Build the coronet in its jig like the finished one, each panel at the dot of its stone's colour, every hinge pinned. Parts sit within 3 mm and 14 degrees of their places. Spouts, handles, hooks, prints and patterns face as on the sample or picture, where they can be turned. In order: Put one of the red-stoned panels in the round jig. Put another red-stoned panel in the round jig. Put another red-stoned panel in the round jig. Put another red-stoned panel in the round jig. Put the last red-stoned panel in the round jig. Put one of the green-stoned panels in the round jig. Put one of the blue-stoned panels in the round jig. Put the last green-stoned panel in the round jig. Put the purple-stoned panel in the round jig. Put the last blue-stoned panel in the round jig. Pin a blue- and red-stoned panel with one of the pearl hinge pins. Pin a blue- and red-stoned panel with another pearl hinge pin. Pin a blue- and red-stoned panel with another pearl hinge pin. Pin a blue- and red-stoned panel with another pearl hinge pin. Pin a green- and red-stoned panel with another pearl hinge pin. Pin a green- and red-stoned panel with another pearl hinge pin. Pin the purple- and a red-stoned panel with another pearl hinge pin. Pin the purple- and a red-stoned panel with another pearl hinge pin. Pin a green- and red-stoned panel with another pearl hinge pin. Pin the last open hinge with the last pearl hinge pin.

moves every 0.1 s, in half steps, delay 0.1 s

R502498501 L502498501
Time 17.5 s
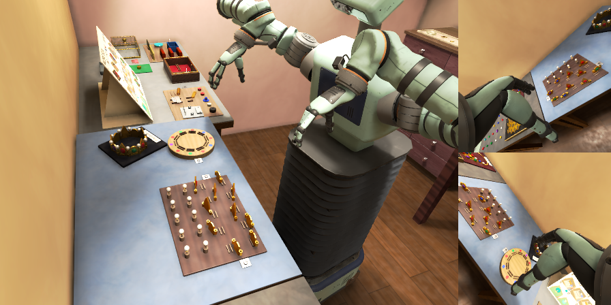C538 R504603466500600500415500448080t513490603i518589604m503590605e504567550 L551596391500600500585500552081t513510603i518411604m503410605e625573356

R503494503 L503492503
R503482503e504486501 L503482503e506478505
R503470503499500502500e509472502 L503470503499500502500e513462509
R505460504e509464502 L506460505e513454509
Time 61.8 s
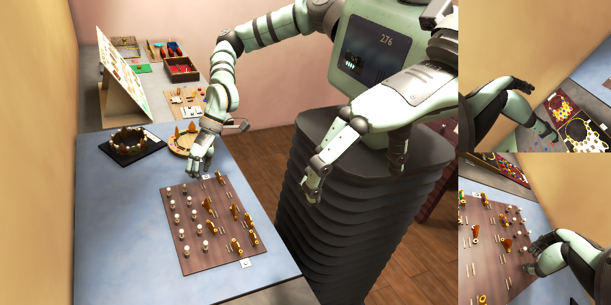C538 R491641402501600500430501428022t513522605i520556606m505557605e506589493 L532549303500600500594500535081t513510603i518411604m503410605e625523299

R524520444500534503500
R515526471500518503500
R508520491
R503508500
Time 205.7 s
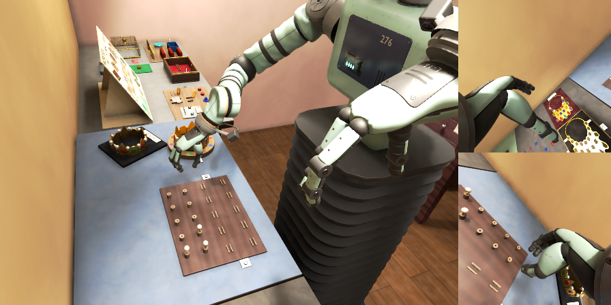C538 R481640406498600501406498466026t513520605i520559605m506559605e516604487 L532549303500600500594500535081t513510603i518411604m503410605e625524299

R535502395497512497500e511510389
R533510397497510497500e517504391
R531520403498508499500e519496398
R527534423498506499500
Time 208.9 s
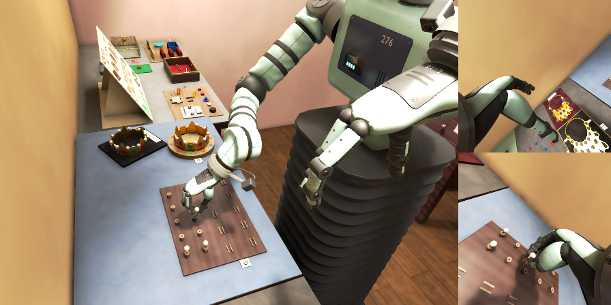C538 R488643382500600500403499477002t513533604i520549605m506546605e520605462 L532549303500600500594500535081t513510603i518411604m503410605e625524299

R470478606500504503500e490510589
R467488609500504503500e493506594
R467494609500506503500e497500592
R470498609502506501500e500496592
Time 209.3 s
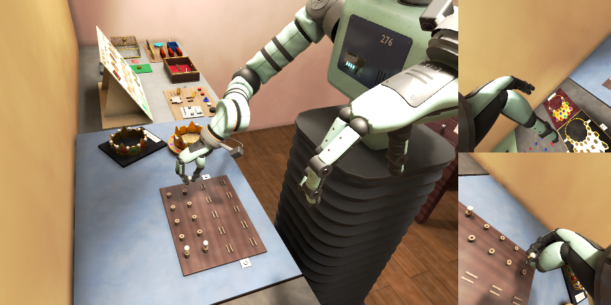C538 R481640405497600499402497480002t513533604i520549605m506546605e519607483 L532549303500600500594500535081t513510603i518411604m503410605e625524299

R471498607503506503500e503488592
R470500606502506504500e504482590
R469498607500506503500
R469498607502506501500
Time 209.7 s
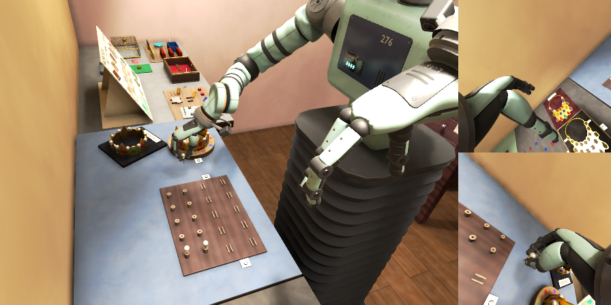C538 R474640428495600500401495485002t513533604i520549605m506546605e520603504 L532549303500600500594500535081t513510603i518411604m503410605e625524299

R470498606502506501500
R470500606500506503500e518460581
R470500606500504503500e519454579
R472504603502504501500e522456569
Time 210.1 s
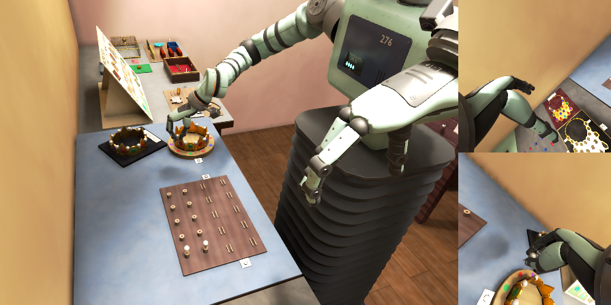C538 R467640452494600501401494488002t513533604i520549605m506546605e524594522 L532549303500600500594500535081t513510603i518411604m503410605e625524299

R476508590502504501500e521464555
R480512572e519472540
R488518545502502501500e513490519
R496522520e509502505
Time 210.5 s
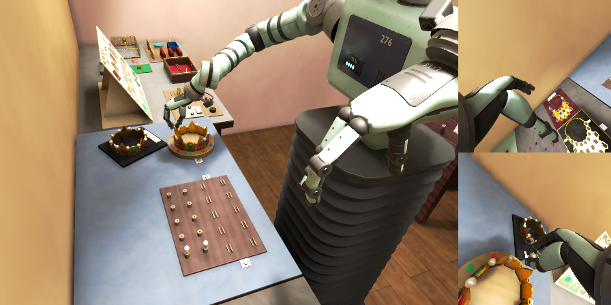C538 R462644468493600502401493490002t513533604i520549605m506546605e529589531 L532549303500600500594500535081t513510603i518411604m503410605e625524299

R500516506
hold
hold
R503496500499500502500
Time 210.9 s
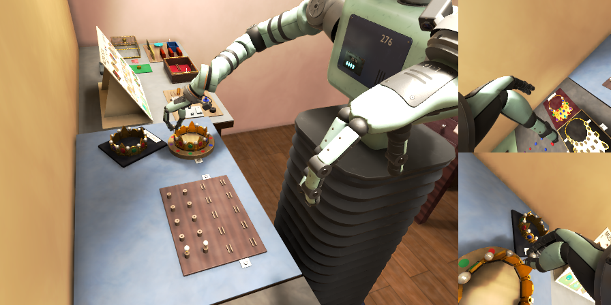C538 R462646468493600502401493491002t513533604i520549605m506546605e529589531 L532549303500600500594500535081t513510603i518411604m503410605e625524299

hold
hold
R503500503499500504500
R505502504498500506500
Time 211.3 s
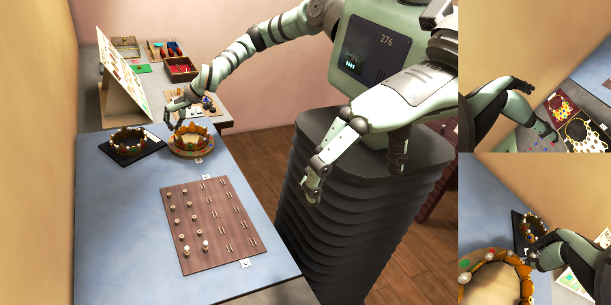C538 R462646468491600501401491491002t513533604i520549605m506546605e530590532 L532549303500600500594500535081t513510603i518411604m503410605e625524299

R505506504499500504500
R503512503
R502512501
R501508498t501501500
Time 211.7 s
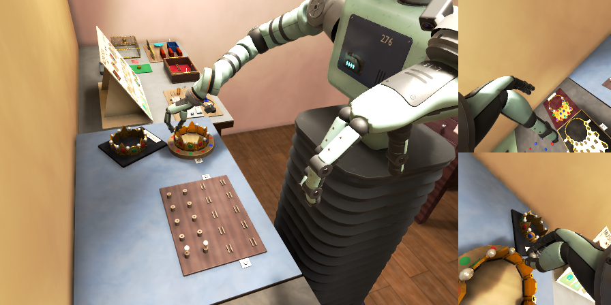C538 R463649469489599501401490491002t513533604i520549605m506546605e531591531 L532549303500600500594500535081t513510603i518411604m503410605e625524299

hold
R502498501
hold
hold
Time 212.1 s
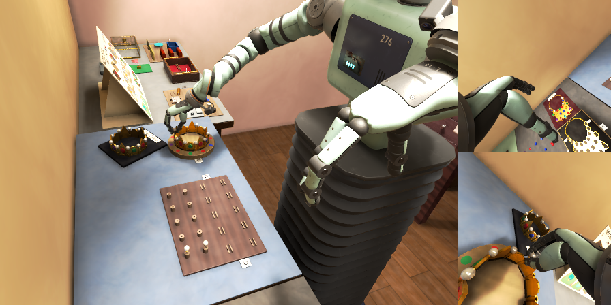C538 R463649469490599501401490491002t513533604i520549605m506546605e531591531 L532549303500600500594500535081t513510603i518411604m503410605e625524299

hold
R502500501t500501500
R502502501t499500500i500499500
Rt500499500i500501500m500501500
Rt500498500i500502500m500502500
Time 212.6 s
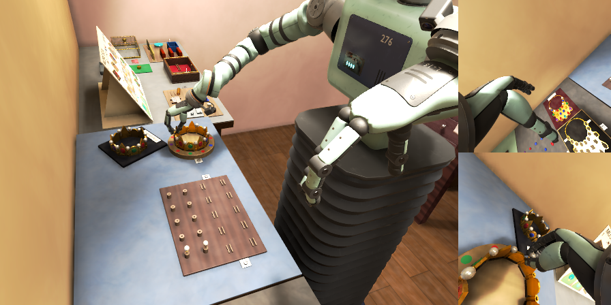C538 R463650469490599501401490491002t513533605i521549606m506546605e531592531 L532549303500600500594500535081t513510603i518411604m503410605e625524299

Rt501497500i500503500m500503500
Rt500495500i500504500m500505500
Rt500490500i500509500m500509500
Rt500490500m500510500
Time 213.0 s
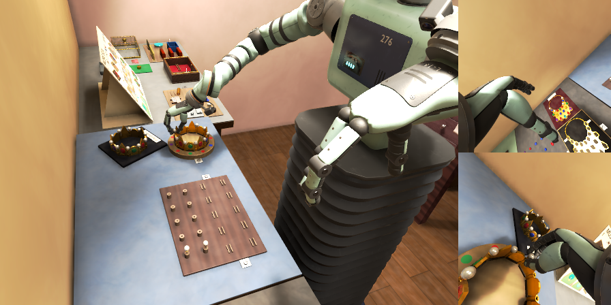C538 R463650469490599501401490491010t513529605i520553605m506551605e531592531 L532549303500600500594500535081t513510603i518411604m503410605e625524299

Rt500492500i500505500
hold
hold
hold
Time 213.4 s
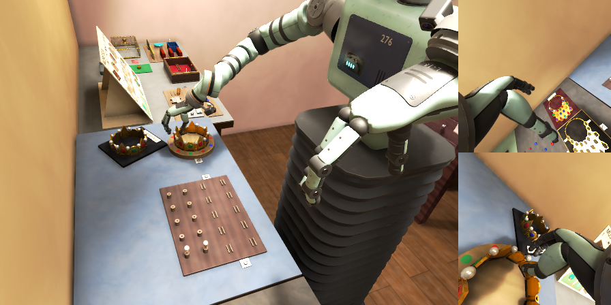C538 R463650469489599501401490491027t513520605i521559605m506559605e531592531 L532549303500600500594500535081t513510603i518411604m503410605e625524299

R503482497
R503466490
R510462464498496499500
R515468434498494499500
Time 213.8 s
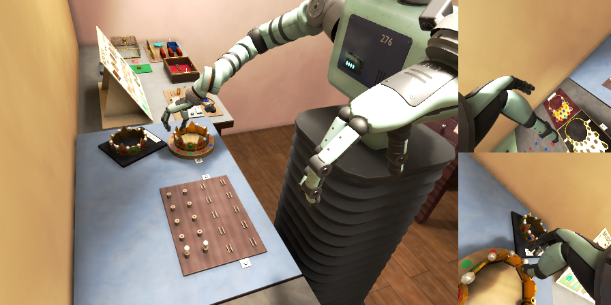C538 R463645465490599500401490490027t513520605i521559605m506559605e530591530 L532549303500600500594500535081t513510603i518411604m503410605e625524299

R519476411500492500500
R522484398500490497500e467530437
R522490395500488497500
R522494395500486497500
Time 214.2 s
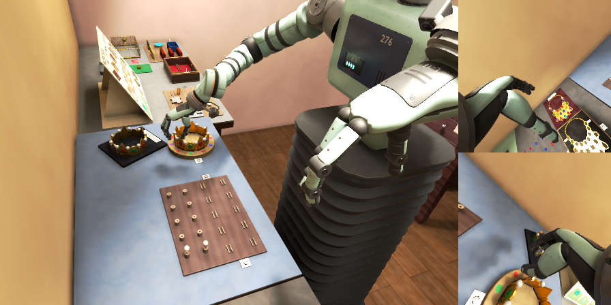C538 R467642443491600500402491482027t513520605i521559605m506559605e523598517 L532549303500600500594500535081t513510603i518411604m503410605e625524299

R523494396500486497500
R523496396500486497500
R523496396500484497500e475512418
R523496396500484497500e477504417
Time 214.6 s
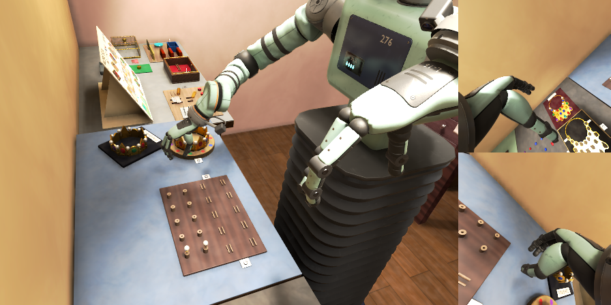C538 R472641419494600499404494471027t513520605i521559605m506559605e518603499 L532549303500600500594500535081t513510603i518411604m503410605e625524299

R523498396500484497500e482502413
R523498396498484496500e486498412
R522496395498486496500e490494410
R520496396500486497500e493490407
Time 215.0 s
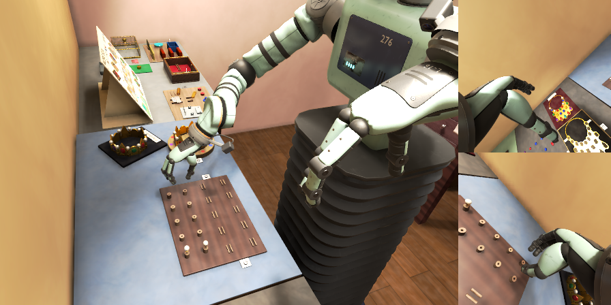C538 R477641395497600499408497461027t513520605i521559605m506559605e515603479 L532549303500600500594500535081t513510603i518411604m503410605e625524299

R522498398500486497500e497484408
R523500399500486497500
R522506400500488497500
R520516403498490499500
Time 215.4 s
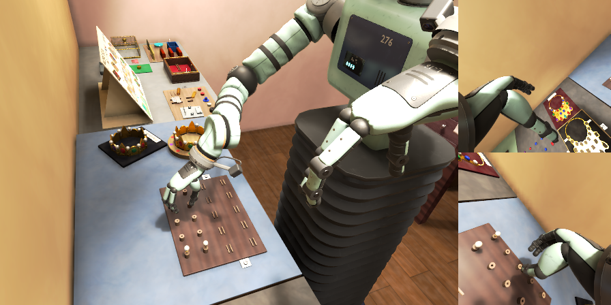C538 R481643372499600500413500451027t513520605i521559605m506559605e516598458 L532549303500600500594500535081t513510603i518411604m503410605e625524299

R515528421498492499500
R513536445498494499500
R508534470
R502528491
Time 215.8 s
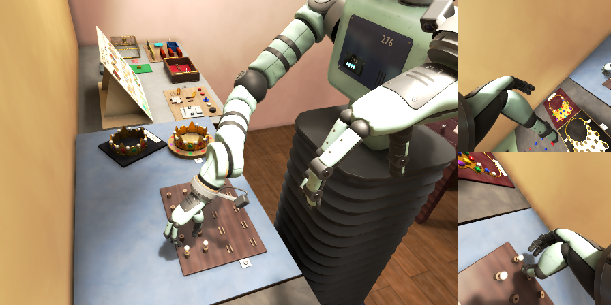C538 R484650358500600501415501448027t513520605i521559606m506559605e520595443 L532549302500600500594500535081t513510603i518411604m503410605e625524299

R500516500
hold
hold
hold
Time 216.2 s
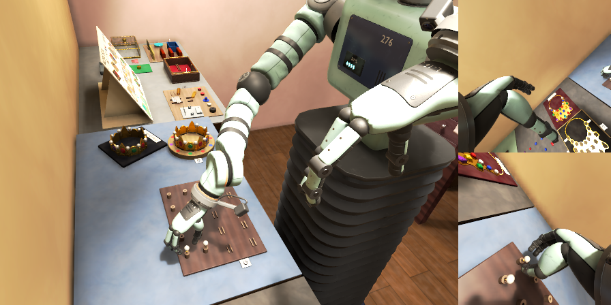C538 R484653358500600500415500448027t513520605i521559605m506559605e521595442 L532549303500600500594500535081t513510603i518411604m503410605e625524299

hold
R503508503t500506500i499494500m500495500e498494496
R503518503500498500500e498492493
R500516503t500506500i500494500m500495500e499492492
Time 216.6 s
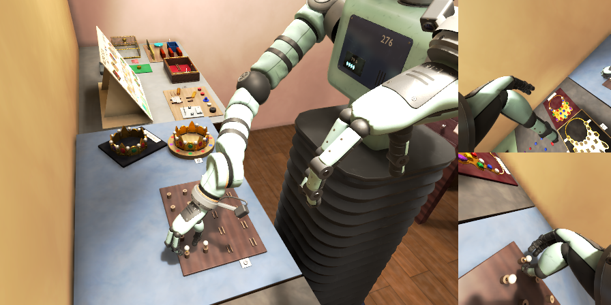C538 R484655358500600500415500447020t513523605i520555606m506556605e521594442 L532549303500600500594500535081t513510603i518411604m503410605e625524299

R500506503t500505500i500494500m500495500e498492493
R503500503t500504500i500494500m500495500e498494496
Rt500504500i500494500m500495500
Ri500498500
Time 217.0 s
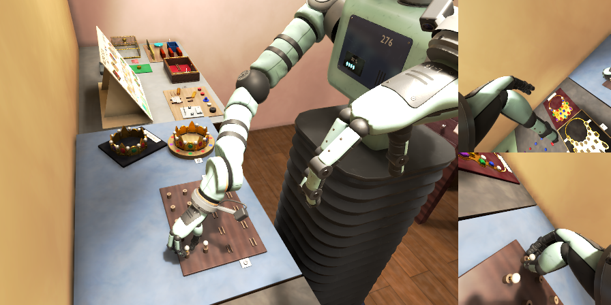C538 R484656358500600500415500447008t513529605i520549606m506550605e521593441 L532549303500600500594500535081t513510603i518411604m503410605e625524299

Rt500502499i500498499m500499499
R500496503t500502500m500498500
Ri500498500m500499500
Rt500501500
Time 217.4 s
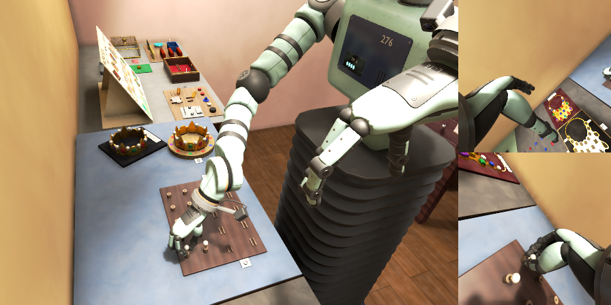C538 R484656358500600500415500447004t513531605i520547605m506548605e521593441 L532549303500600500594500535081t513510603i518411604m503410605e625524299

Ri500499500m500499500
Rt500502499i500498499
R502494504
R502478504
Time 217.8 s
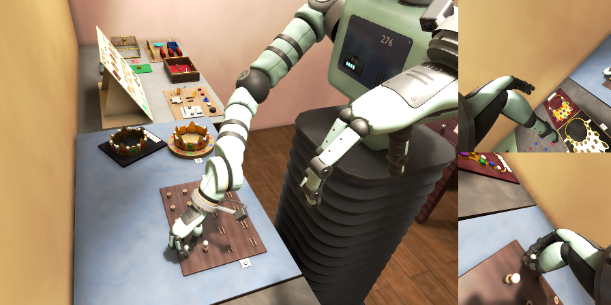C538 R484656358500600500415500447002t513532604i520546605m506547605e520593441 L532549303500600500594500535081t513510603i518411604m503410605e625524299

R500460506
R498442517499506502500
R497428534499512502500
R491436566502520501500
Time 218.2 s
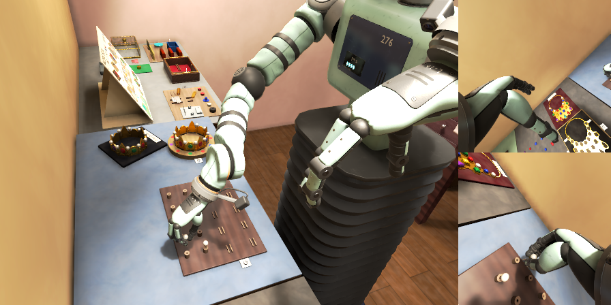C538 R484645361500600499413499451002t513532604i520545605m506547605e516593447 L532549303500600500594500535081t513510603i518411604m503410605e625524299

R484452592502530501500e481520568
R484470605500540503500e490526570
R483484609500544503500e511542564
R482492611500548503500
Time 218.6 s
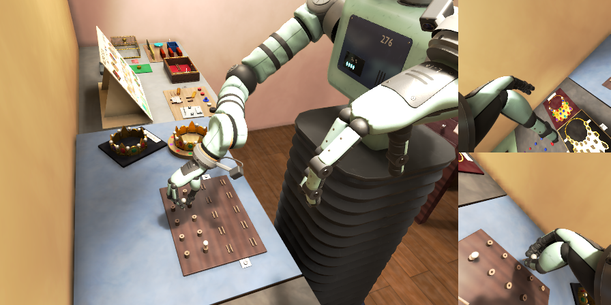C538 R480638383498600499403498476002t513532604i520545605m506547605e515600463 L532549303500600500594500535081t513510603i518411604m503410605e625524299

R483496612503550503500
R483498612503552503500
R482500611503554503500
R480500612503552503500e537532534
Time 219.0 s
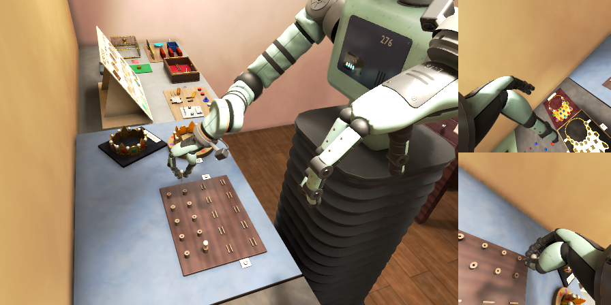C538 R476637406496600501401496514002t513532604i520545605m506547605e523610473 L532549303500600500594500535081t513510603i518411604m503410605e625524299

R483500612505552504500e535528530
R483500612505550504500e536528526
R483500612503546503500e534526524
R483500612503542503500e529518528
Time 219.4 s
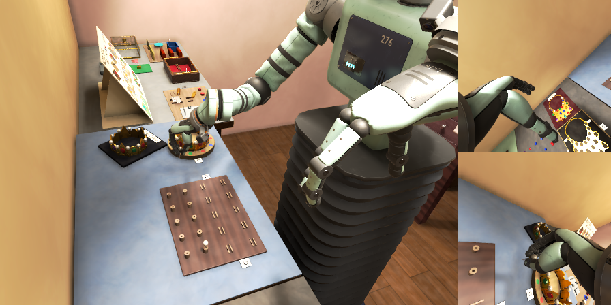C538 R472637431495600504413494548002t513532604i520545605m506547605e530616480 L532549303500600500594500535081t513510603i518411604m503410605e625524299

R483500612504538501500e524512534
R482500611503526500500
R480502612502516501500
R482502613502508501500e505488586
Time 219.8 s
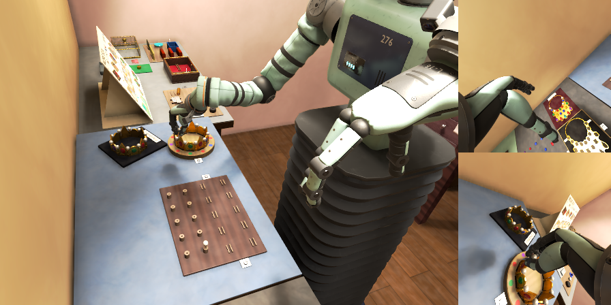C538 R468638455496600506424493565002t513532604i520545605m506547605e534617491 L532549303500600500594500535081t513510603i518411604m503410605e625524299

R484506608e501478593
R486516590e503474582
R490526570e505476565
R495530540
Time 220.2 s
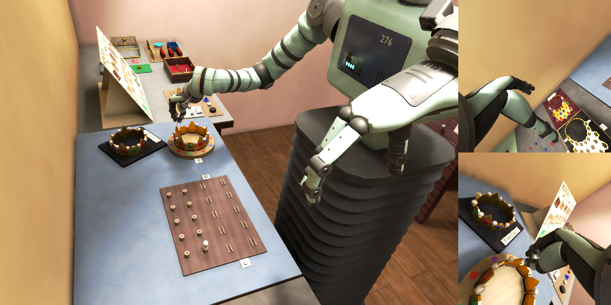C538 R464642475496600507425492566002t513532604i520545605m506547605e535612510 L532549303500600500594500535081t513510603i518411604m503410605e625524299

R498528514
R500516503
R503504500
hold
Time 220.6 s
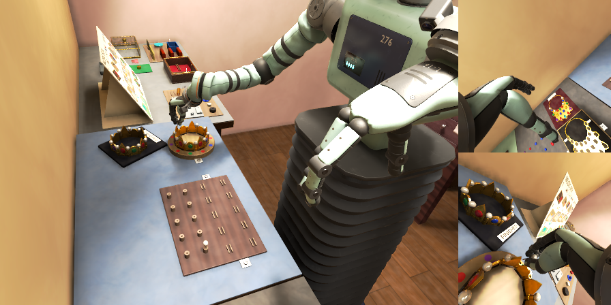C538 R464646476496600507425492566002t513532604i520545605m506547605e536611512 L532549303500600500594500535081t513510603i518411604m503410605e625524299

hold
hold
R500498500507500492500
R500500497513500485500
R500500494514500480500
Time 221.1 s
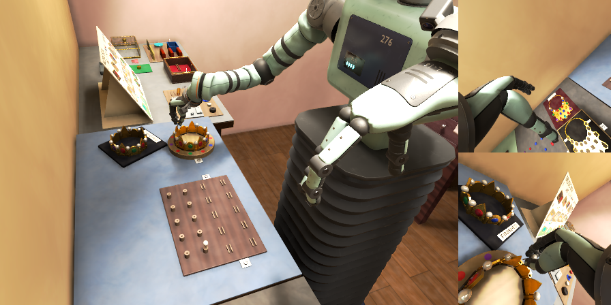C538 R464646476500599510425493566002t513532604i520545605m506547605e534612508 L532549303500600500594500535081t513510603i518411604m503410605e625524299

R500500494513500482500
R501498498508500491500
R503496503503500497500
R503496503
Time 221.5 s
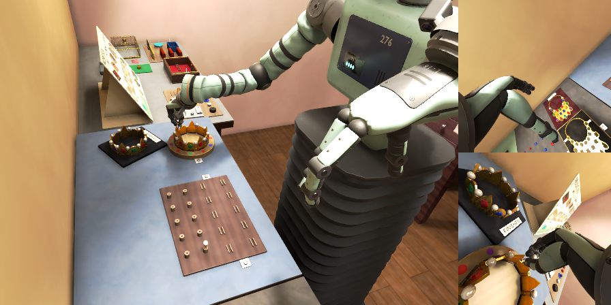C538 R464647476510598518424496565002t513532604i520545605m506547605e532613504 L532549303500600500594500535081t513510603i518411604m503410605e625524299

hold
hold
hold
R502500501
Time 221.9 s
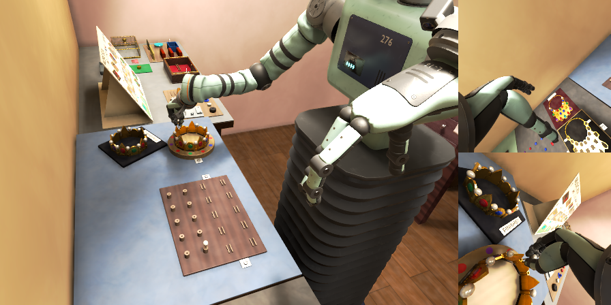C538 R464646476510598518424496565002t513532604i520545605m506547605e532613503 L532549303500600500594500535081t513510603i518411604m503410605e625524299

R500502503
R500506503
R502512501
R503514503e496494507
